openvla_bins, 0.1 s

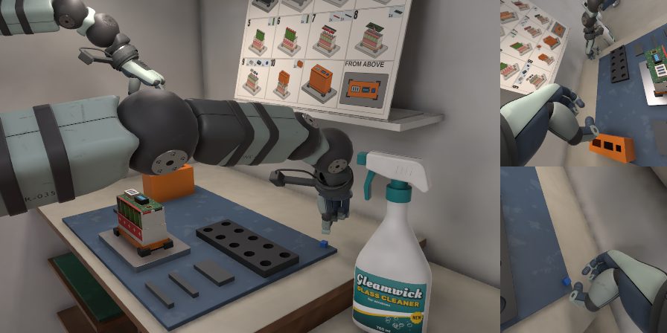R 145 118 785, 2 96 28, 35 -27 90, 9, tips 14 24 91, 15 55 91, 5 36 63, -8 34 55. L -219 -118 934, 3 96 27, -98 -2 18, 12, tips 14 -22 90, 14 -57 91, 6 -37 62, -8 -34 56. Base. Camera 378, -2 -96 -28

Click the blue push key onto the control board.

128 129 128 128 128 128 29 128 128 128 128 128 128 128 128 128 128 128 128 128 133 133 129 135 130 39 128 128 128 128 128 128 128 128 128 128 128 128 128 128 128
